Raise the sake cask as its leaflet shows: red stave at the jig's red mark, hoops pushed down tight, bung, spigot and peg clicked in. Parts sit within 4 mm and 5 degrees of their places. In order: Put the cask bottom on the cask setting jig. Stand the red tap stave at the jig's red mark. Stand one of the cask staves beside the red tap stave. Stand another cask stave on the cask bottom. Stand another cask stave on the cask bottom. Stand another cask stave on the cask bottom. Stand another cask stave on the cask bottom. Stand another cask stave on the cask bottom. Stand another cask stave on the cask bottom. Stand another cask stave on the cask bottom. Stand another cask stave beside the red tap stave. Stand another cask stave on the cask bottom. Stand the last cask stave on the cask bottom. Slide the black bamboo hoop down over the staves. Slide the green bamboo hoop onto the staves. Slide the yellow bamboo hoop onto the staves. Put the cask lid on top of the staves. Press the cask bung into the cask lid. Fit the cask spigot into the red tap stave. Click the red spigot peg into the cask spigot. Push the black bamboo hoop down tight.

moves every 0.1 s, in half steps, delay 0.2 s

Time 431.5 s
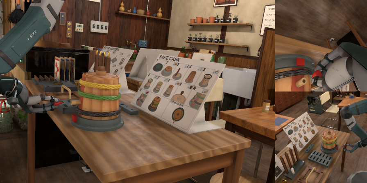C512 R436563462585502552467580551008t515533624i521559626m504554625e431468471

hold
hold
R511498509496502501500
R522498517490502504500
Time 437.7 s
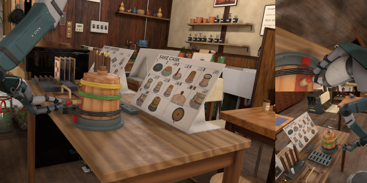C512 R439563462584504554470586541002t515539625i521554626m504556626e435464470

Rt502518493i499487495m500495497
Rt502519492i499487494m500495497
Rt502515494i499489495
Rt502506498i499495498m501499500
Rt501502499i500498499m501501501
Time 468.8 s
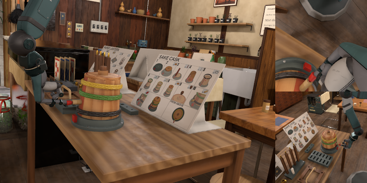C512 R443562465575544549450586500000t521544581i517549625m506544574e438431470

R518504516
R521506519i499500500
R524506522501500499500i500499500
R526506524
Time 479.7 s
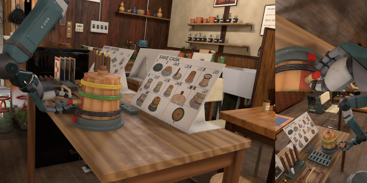C512 R446562466584510553469589533029t515524624i521569625m504568625e438454470

R499502499501500499500i500499500
R500504497
R500502497501500499500
hold
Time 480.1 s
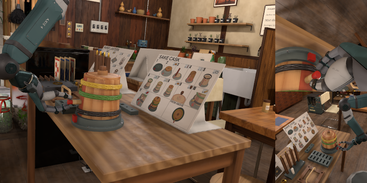C512 R446562466584509553470589533025t515527624i521567625m504567625e438455470

R500500500
hold
Rt500504500i500496500m500496500
hold
Rt500504500m500496500
Rt500504500i500496500m500496500
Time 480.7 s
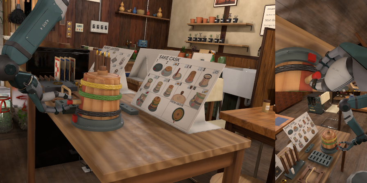C512 R446563466584508553470589534024t515527624i521566625m504566625e438456469

Rt500504500i500496500m500496500
Rt500499500i500496500m500496500
Ri500496500m500496500
Ri500501500m500496500
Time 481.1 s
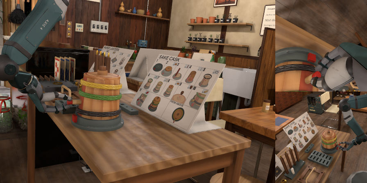C512 R446563466584508553470589534014t515532625i521561625m504561625e438456469

Rm500495500
Rm500495500
Rt500504499i500497499m501500499
Rt500508498i500494499m501499499
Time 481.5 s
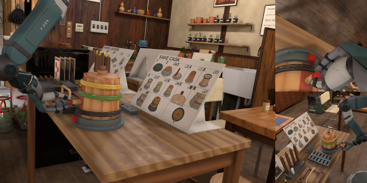C512 R446563466584508553470589534014t515530624i521561625m504556625e438456469

hold
Rt501508498i500495499m500498499
Rt501509498i499494498m500497498
Ri499493498
Rt501510497m500496498
hold
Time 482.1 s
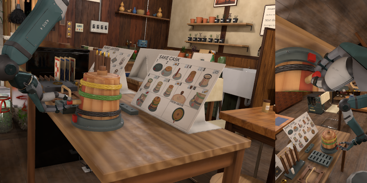C512 R446563466584508553470589534009t515533624i521559625m504556625e438456469

R499500499501500499500
R499502499
R499502499501500499500
R499502499503500497500
R497502497
R497502497503500500500
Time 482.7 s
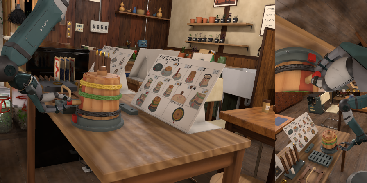C512 R446563466584507554471589535009t515533624i521559625m504555625e438458469

R496502499504500499500
Rt501511497i500491497m500497499
R499502499t501513496i499490496
Rt501514496i499489496m501496499
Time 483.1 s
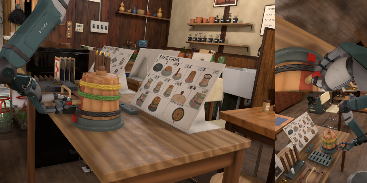C512 R445563466584505554472589537009t515533624i521559626m504555625e438459469

hold
hold
R499502499t501510497i500493497m500498499
R499502499501500499500
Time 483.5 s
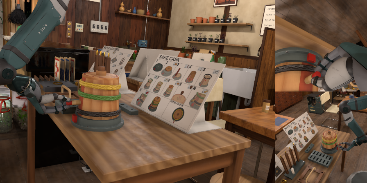C512 R445563466584504554472589537009t515533624i521558625m504555625e438460469

Rt502512496i499492497
Rt502514496i499491497m500497499
Rt502515495m500497498
Ri499490496
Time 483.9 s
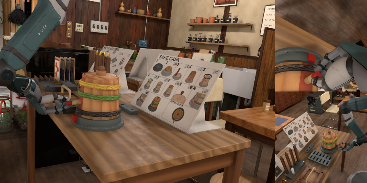C512 R445564466584503554473589538009t515532624i521558625m504555625e438460469

Rt502511497i500492498m500498499
Rt500504499i500497499m500499500
Rt500499500i500501500m500501500
Rt500497500i500503500m500503500
Rt500495500i500505500m500505500
Rt500485500i500515500m500520500
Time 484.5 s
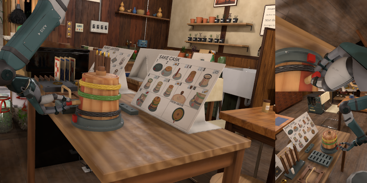C512 R445564466584503554473589537013t515530624i521560625m504556625e438460469

R500500500t500488500i500513500m500517500
Rt500494500m500512500
hold
hold
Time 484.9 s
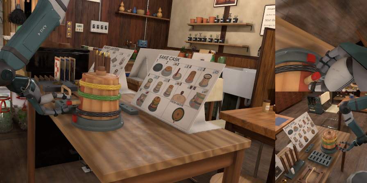C512 R445564466584503554473589537039t515519624i521573625m504573625e437460469

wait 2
R499500499
R489500491500498500500
R478500486
R471498481500496500500
R465492478500494500500
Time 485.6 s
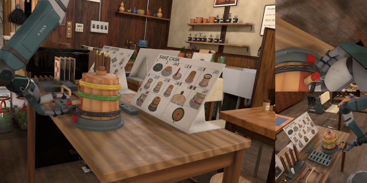C512 R444564465584503554472589537040t515519624i521574625m504574625e437461469

R459480478501492499500
R458470477504492499500
R465470481504494499500
R476478487501494499500
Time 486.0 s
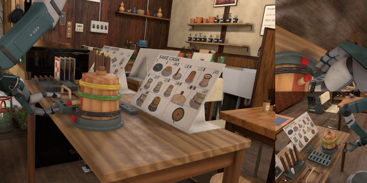C512 R436562461582503558471588536040t515520624i521574625m504574625e434465470

R489488494
hold
R500500500
hold
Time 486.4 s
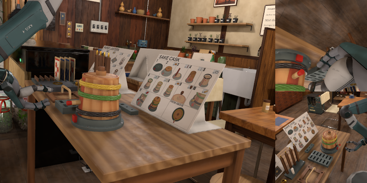C512 R431557458579502561470588536040t515520624i521574625m504574625e431466472

R500498503501500499500
R500488511503496494500
R501476521504492490500
R501472527504490487500
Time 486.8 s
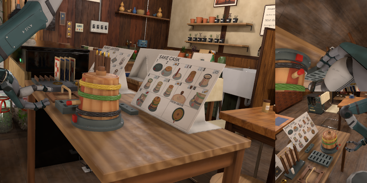C512 R431556458579501561470588537040t515520624i521574625m504574625e430466472

R502474525504490487500
R501484516
R500494503503498497500
hold
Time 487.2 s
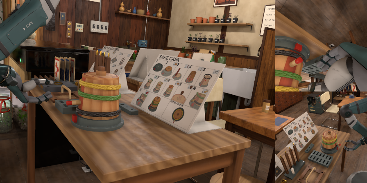C512 R431550464574493566475589538040t515520624i521574625m504574625e428462474

R500500500500500500500
hold
hold
Rt500494500i500506500m500506500
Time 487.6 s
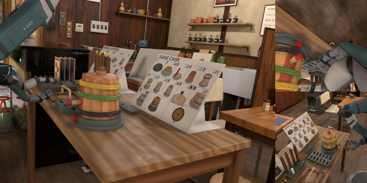C512 R431550464574492567476589538040t515520624i521574625m504574625e428463474

Rt500482500i500518500m500517500
Rt500474500i500528499m500527500
Rt500475499i500522499m500525500
Rt500484498
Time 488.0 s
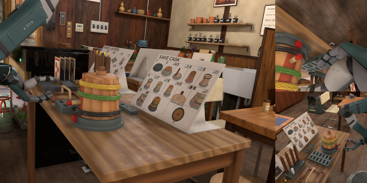C512 R431550464574492567476589538062t515509625i521586626m504585625e428463474

Ri500506499
hold
hold
hold
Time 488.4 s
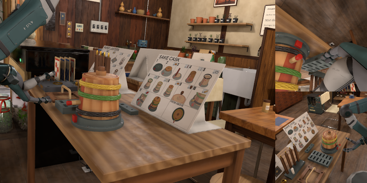C512 R431550464574492567476589538096t515489623i522605624m504606625e428463474

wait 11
R501502499501502501500
R508508500507506504500
R515514504513512510500
R523520506518516513500
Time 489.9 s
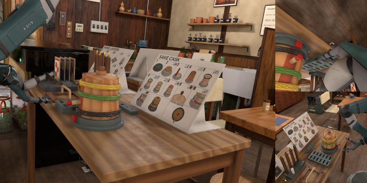C512 R432551464576491565475588540096t515488623i522606624m504606625e429463474

R527524507521518516500
R527526507524518519500
R527526507525518517500
R532528510522516512500
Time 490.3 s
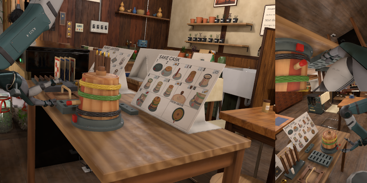C512 R437555465583491555472579555096t515488623i522606624m504606625e431466472

R537528512520514509500
R537524512513510502500
R531520509506506497500
R518510505
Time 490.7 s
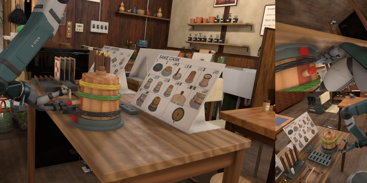C512 R444561467590490543474566570096t515488623i522606624m504606625e433470468

hold
R500500500500500500500
R500500500
hold
R507500502496500499500
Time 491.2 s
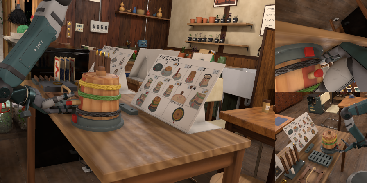C512 R448563468591488541477566572096t515488623i522606624m504606625e435472466

R514498503494500497500
R515498504494500497500
R513498504494500497500
R510498504496500499500
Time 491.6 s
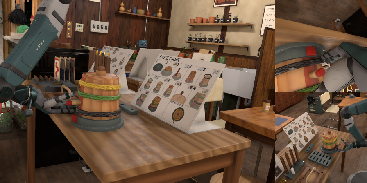C512 R449563468591488541478568570096t515488623i522606624m504606625e436471466

R508496503497500500500
R507494502
R506492500499500499500
R504492501i499497501
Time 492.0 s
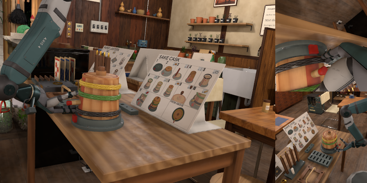C512 R451562469590488541479571568096t515488623i521608624m504606625e437469466

R504492501
hold
Ri500497501
hold
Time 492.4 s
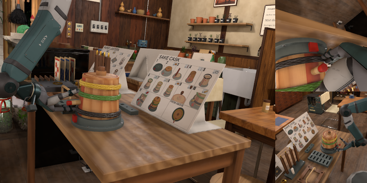C512 R451561469590488541479571567096t515488623i521607624m504606625e438467466

hold
Ri501496501
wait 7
Ri501496501
Ri501494502
Ri501493502
Ri501492502
Ri501491502
Ri500490503
Ri500489503
R506498497i500488503
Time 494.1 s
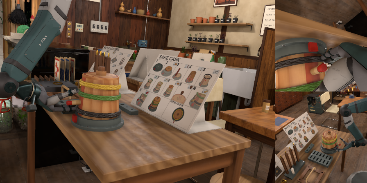C512 R451561470590488541478571567096t515488623i521604624m504606625e437467466

Ri500488503
Ri500488503
hold
Ri501488502
hold
Ri501490502
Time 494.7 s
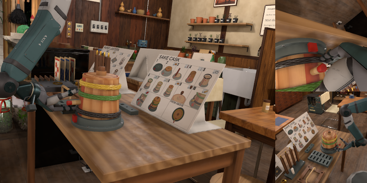C512 R451561469590489542478571567096t515488623i521601626m504606625e437467467

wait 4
Ri501492501
hold
hold
Ri502492502
hold
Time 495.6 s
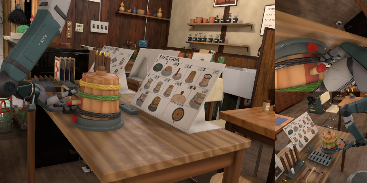C512 R451561469590489542478571567096t515488623i521599626m504606625e437467467

Ri502491502
hold
hold
Ri501492501
hold
hold
hold
hold
Ri501491502
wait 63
R510496499
R510492499
hold
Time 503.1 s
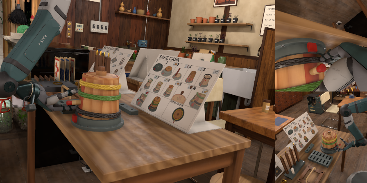C512 R450561469590489542478571567096t515488623i521598626m504606625e437467467

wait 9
Ri500491502
hold
hold
Ri500492501
hold
Ri500493501
hold
hold
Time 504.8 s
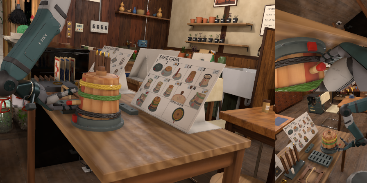C512 R451560469590489542478571567096t515488623i521598626m504606625e437466467

hold
hold
hold
hold
Ri500492502
hold
hold
Ri501492501
Ri501493501
Ri501494501
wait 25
Ri501494501
hold
hold
hold
Ri501493501
hold
hold
Ri501492502
hold
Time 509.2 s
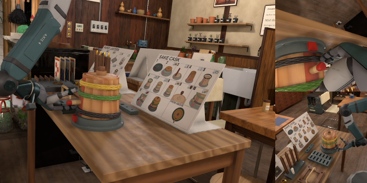C512 R451560469590489542478571567096t515488623i521598626m504606625e437466467

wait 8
Ri501493501
hold
hold
hold
hold
hold
Ri501492502
hold
hold
hold
hold
Ri501493501
Ri501494501
hold
hold
Ri501494501
hold
Ri501495501
hold
Ri501494501
hold
hold
hold
hold
Ri501493502
hold
hold
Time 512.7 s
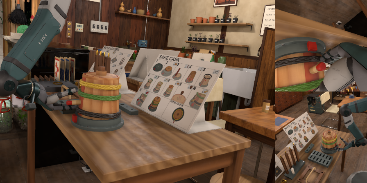C512 R450560469590489542478571567096t515488623i521598626m504606625e437466467

Ri501493501
Ri501494501
Ri501495501
Ri501495501
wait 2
Ri501495501
hold
Ri501496501
R507500499
R500502497504502499500
R492504494507500502500
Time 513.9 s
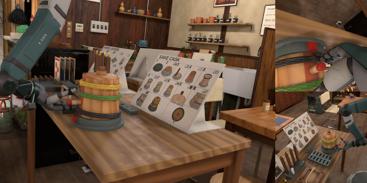C512 R450560469590489542478571567096t515488623i521598626m504606625e437466467

R485508490508500503500
R482510490508500503500i500506499
R489506494507500502500i499510498
Ri499509497
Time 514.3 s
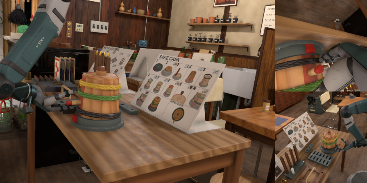C512 R448561468590488541477567570096t515488623i522595627m504606625e436469467

hold
Ri500503499
hold
hold
